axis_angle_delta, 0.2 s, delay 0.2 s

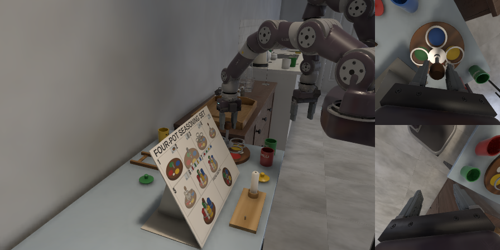R 258 -252 172, 0 0 -100, 68 73 0, 76. L 520 -53 136, -1 0 -100, -66 -75 1, 43. Base. Camera 60 983 582, 51 -78 -37, -84 -55 1

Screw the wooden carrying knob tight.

right position: 0.0 0.0 0.0
left position: 0.0 0.0 0.0; rotation: 0.24 -0.38 -0.90 0.5; gripper: 3.1
base: 0.0 0.0 0.0
